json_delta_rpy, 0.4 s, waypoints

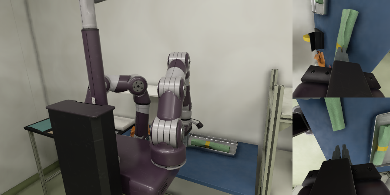R 415 -125 929, 0 0 -100, 100 -1 0, 10. L 379 31 874, 73 0 -69, -69 -1 -73, 2. Base. Camera -503 -461 1480, 82 51 -27, 51 -86 -6

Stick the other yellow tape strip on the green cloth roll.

{"left": {"position": {"x": -0.7, "y": 0.5, "z": -6.5}, "rotation": {"roll": 0.0, "pitch": -0.2, "yaw": 0.2}, "grip": 0.00}, "base": {"forward": 0.0, "left": 0.1, "turn_left": 0.0}}
